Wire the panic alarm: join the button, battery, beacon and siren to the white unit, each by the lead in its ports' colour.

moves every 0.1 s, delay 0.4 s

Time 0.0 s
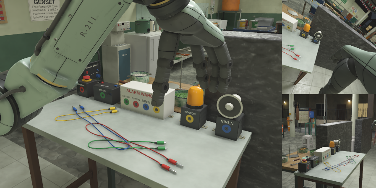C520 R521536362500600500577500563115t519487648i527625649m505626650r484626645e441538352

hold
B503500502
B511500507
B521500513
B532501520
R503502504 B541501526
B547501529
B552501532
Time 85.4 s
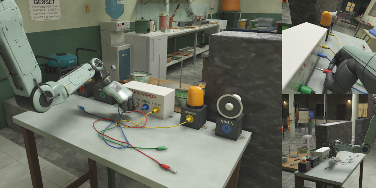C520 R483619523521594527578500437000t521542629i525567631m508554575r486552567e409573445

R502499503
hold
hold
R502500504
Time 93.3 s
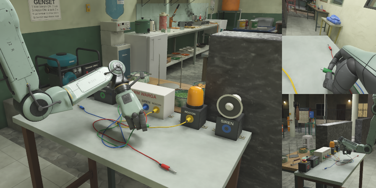C520 R499615470532594507523500403000t523542628i525567630m508553577r487550569e410574434

R466498541500487501500
R466499541501488501500
R466499541501489501500
R466500541500490501500
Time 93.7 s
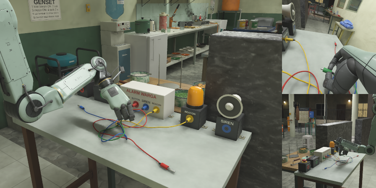C520 R484613488529595514546499411000t523542628i525567630m508554575r486552568e405575433

R466500541500492501500
R466500541501493502500
R466501541501493502500
R466501541500494501500
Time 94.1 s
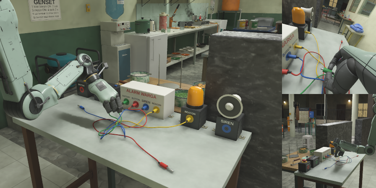C520 R468612506525595518562499421000t523542628i525567630m508554575r486552568e403575437

R466500541500494501500
R466500540500494501500
R468501539500494501500
R476504535501495501500
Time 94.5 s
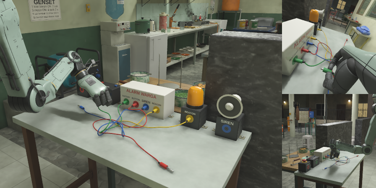C520 R453613523522595521570499429000t523542628i525567630m508554575r486552568e402573446

R486508529501496501500
R497512521
R504513515
R506509510
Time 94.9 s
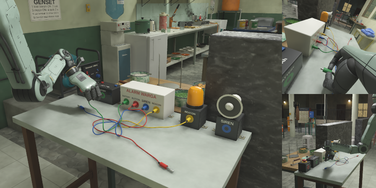C520 R437613541520596522576499435000t523542628i525567630m508554575r486552568e398569460

R506504507
R505501506t504525484i505477484
R504500506t503521487i504481488m500500499r500501498
Rt502517490i503484491m500501497r500501497
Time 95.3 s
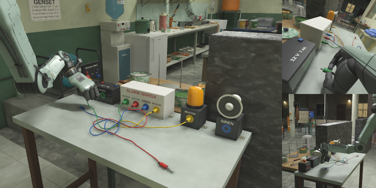C520 R434618551519596523578499438000t523542628i525567630m508554575r486552568e398565468

Rt502513493i503488494m500501498
Rt502512494i502489495r501500500
Ri501489494m500499502r500500501
hold
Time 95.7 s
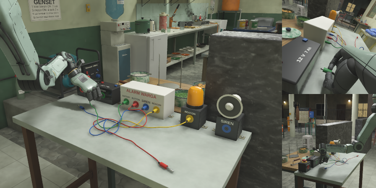C520 R436619554519596523578500438000t523542628i525567630m508554575r486552567e398563471

hold
hold
R501500502
R503500504501500499500
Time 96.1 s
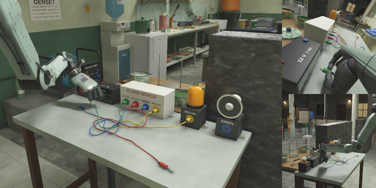C520 R436619554519596523578500438000t523542628i525567630m508555574r486552566e398563471

R503500504
R502499504501501500500
hold
hold
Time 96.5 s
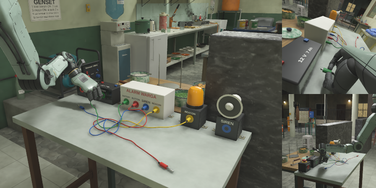C520 R437619555519595523578500438000t523542628i525567630m508554575r486552566e398563472

hold
hold
hold
R502500502500498499500
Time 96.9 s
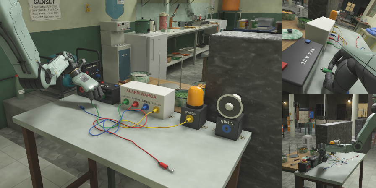C520 R438619556519595524578500437000t523542628i525567630m508554575r486552566e399562473

R504500505501497499500
R505500506
R505500506501499500500
R504500506
R504500504
R503499503
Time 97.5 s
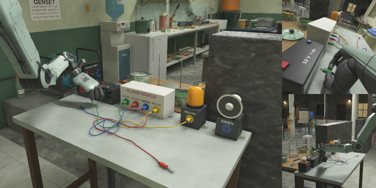C520 R438619558519595525579500439000t523542628i525567630m508554575r486552566e399562473

R502499503
R502499503500501500500t503514492i502488493m500500501r500499501
R502500504t503517491i502486492
R502500505t504520489i503483490
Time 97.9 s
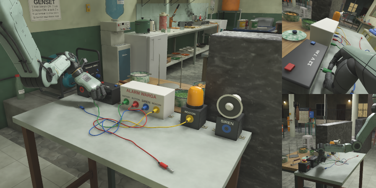C520 R440619560519595526580500440000t523542628i525567630m508554575r486552566e400561474

R503499506t504522487i502480488
R503499507500501500500t506524485i502478485
R504499508t507527482i505476483
R506499509500501500500
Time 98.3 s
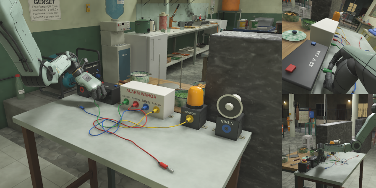C520 R441619560519595526579500439000t523542628i527567630m508554576r486552567e400560476

R507499510t507526483
Rt505525484i506475482
hold
R504500506
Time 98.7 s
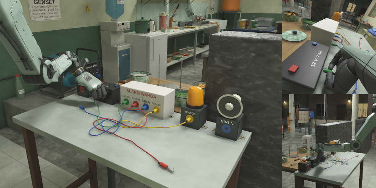C520 R441619562520595525579500438000t521543628i525567630m508554576r486551567e400559478

hold
Rt504520489i504480487
R503500504t501507497i501493497
R501500502t500499500i500499500
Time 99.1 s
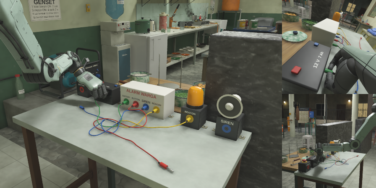C520 R442619563520595525578500438000t521543628i525568630m508554576r486551567e400558479

R501500501i500501500
Rt501499500
R500501501i500501500
R500499500t501498500i499503500
R499492499t502493501i499508500m500499504r500499504
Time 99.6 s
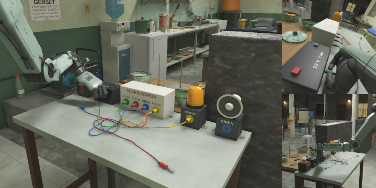C520 R442619563520595526578500438000t520542628i524568631m508554576r486551567e400558479

R498484497500499500500t502492500i499510499m500499507r500499506
R495479494500494500500t501496500i499506499m500500507r500499506
R492481489500488500500i500502500m500500507r500499507
R491492485500481500500m500500506r500499506
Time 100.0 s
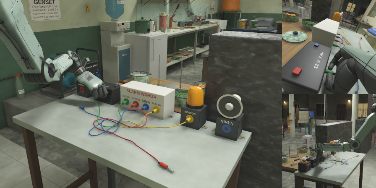C520 R442619563520595525578500438003t520540628i524570631m508554576r486551567e400558479

R491502483501476499500m500499505r501499505
R491506482501475499500i500499500
R490507482500475500500r500499501
R490506483500474500500
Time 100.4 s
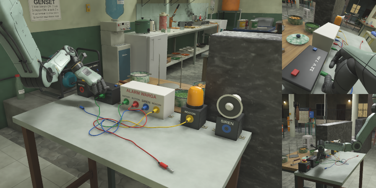C520 R440611561517595527584500446013t522534628i523579630m508553584r486550575e399562472

R491506483501474500500
R491506483501475500500
R490506483501475500500
R491506483501474500500
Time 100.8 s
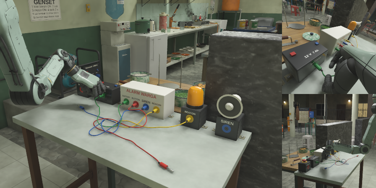C520 R435612553506595532598500480012t522534628i523578630m508552589r487549579e399571452

R491506484501475500500
R491506485501477500500
R492505487501480500500
R495504490501484501500
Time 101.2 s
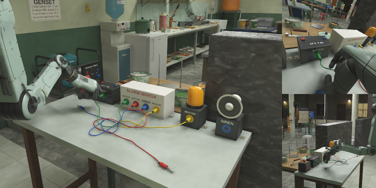C520 R430615545493594532598500520012t522534628i523578630m508552589r486548579e399575432

R496503493500488501500
R498502496500494500500
R500500499
hold
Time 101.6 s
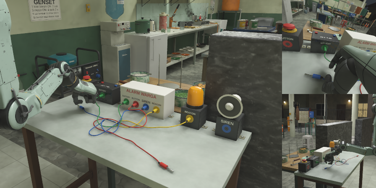C520 R426617539483594529584499553012t522534628i523578630m508552589r486548579e397576418

hold
R497505506t500501500i500499500
R494510513
R493514515t501506499i501494498m500500498r500500498
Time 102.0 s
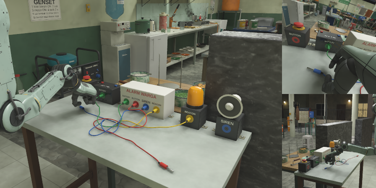C520 R425618537479594527578499563012t522534628i523578630m508552589r486548579e397576416

R494514514t501500500i500499500m500500501r500500501
R496513510t501504499i501496499m500500499r500500499
R498511506t500499501i500502501m500500502r500500501
R498511503
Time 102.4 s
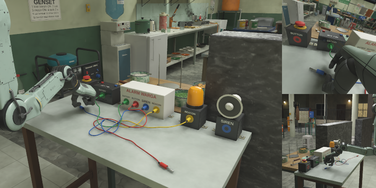C520 R423621540479594527578500562011t522535628i523577630m508552589r486548579e397576418

R498510501
R499506501
hold
hold
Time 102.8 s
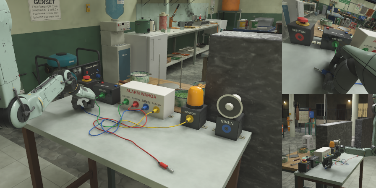C520 R421627544479594527578500562007t523538628i524575630m508552589r486548579e398576422

R500502500t500503500i500497500
Rt500504500i500495500
hold
Rt499502501i500495501
Ri500496501
